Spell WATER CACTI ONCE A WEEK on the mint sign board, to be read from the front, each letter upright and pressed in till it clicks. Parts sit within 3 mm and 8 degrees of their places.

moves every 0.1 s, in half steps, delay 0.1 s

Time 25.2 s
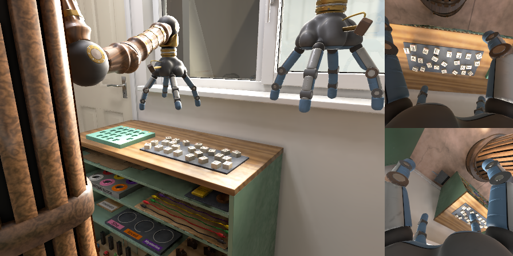C516 R572523400500600500425500566195t500390679i609500679m500609679r391500679e582413305 L479544504500600500403500476195t500610679i646500657m500390679r354500657e434502414

R504502494 B508525463
L500498496 B504513480
hold
hold
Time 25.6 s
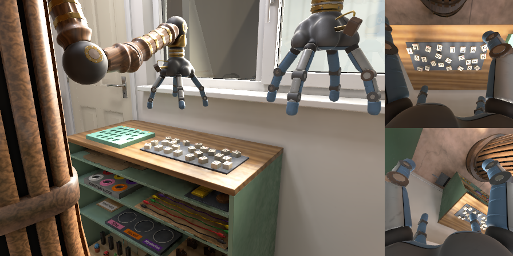C516 R568523394500600500431500573195t500390679i609500679m500609679r391500679e564413298 L485544507500600500401500485195t500610679i646500657m500390679r354500657e431502423

hold
hold
hold
hold
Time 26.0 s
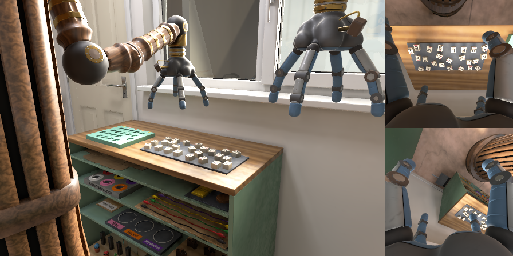C516 R569524393500600500431500573195t500390679i609500679m500609679r391500679e564413297 L485544506500600500401500485195t500610679i646500657m500390679r354500657e431502422

hold
hold
hold
L496506502500486500500t500497500m500503500e527484483
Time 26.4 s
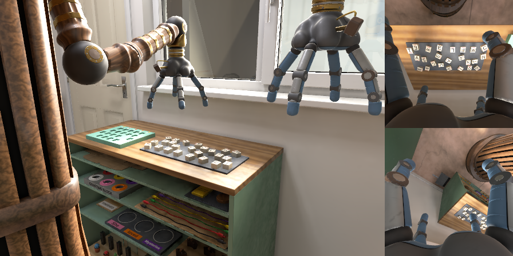C516 R568523394500600500431500573195t500390679i609500679m500609679r391500679e564413298 L485544507500600500401500485195t500610679i646500657m500390679r354500657e431502423

L494514510500470500500t500491500m500508500e552468467
R496498502 L495522516500454500500t500488500m500512500e556464469
L495530519500440500500t500489500m500511500
L495534521502432499500t500492500m500511500
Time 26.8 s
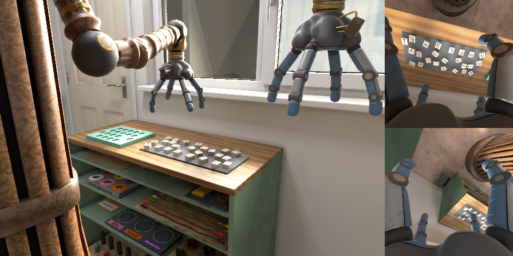C516 R569523394500600500431500573195t500390679i609500679m500609679r391500679e564413298 L485548509500600499409500459180t500599679i646500657m500400679r354500657e439497418

L494536522503430501500t500495500m500511500
L494538522501430502500t500495500m500511500
L494540522502428499500t500494500m500511500
L495540521502428499500t500493500m500511500
